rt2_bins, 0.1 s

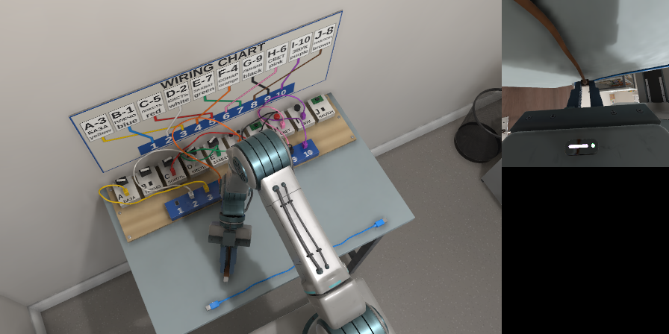R 364 136 29, -69 44 -57, -53 -85 0, 14. Base. Camera 41 237 1358, 39 -20 -90, -44 -90 1

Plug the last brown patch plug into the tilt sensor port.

0 129 126 143 121 124 125 255 128 128 128
